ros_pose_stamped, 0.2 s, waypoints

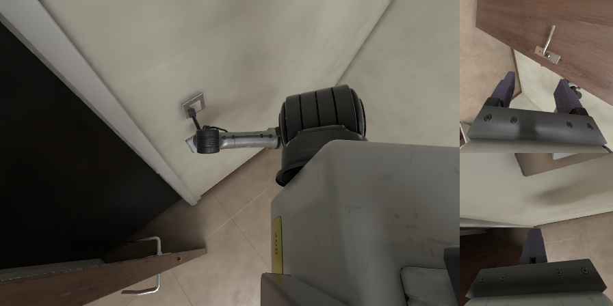R 319 -423 1091, 38 -44 -82, -76 -65 0, 0. L 309 290 1163, 36 -65 -67, 32 -59 74, 71. Base. Camera 165 -59 1799, 3 -41 -91, -100 -7 0
right_pose: {position: {x: 0.3193, y: -0.4227, z: 1.0909}, orientation: {x: 0.865, y: -0.399, z: 0.276, w: 0.126}}
right_gripper: {position: 0.0000}
left_pose: {position: {x: 0.3088, y: 0.2900, z: 1.1627}, orientation: {x: 0.885, y: 0.228, z: 0.100, w: 0.393}}
left_gripper: {position: 0.0710}
base: {forward: 0.0000, left: 0.0000, turn_left: 0.000}

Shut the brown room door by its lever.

right_pose: {position: {x: 0.3184, y: -0.4220, z: 1.0911}, orientation: {x: 0.864, y: -0.401, z: 0.277, w: 0.126}}
left_pose: {position: {x: 0.3076, y: 0.2896, z: 1.1627}, orientation: {x: 0.885, y: 0.228, z: 0.100, w: 0.393}}
base: {forward: 0.0042, left: 0.0037, turn_left: -0.104}
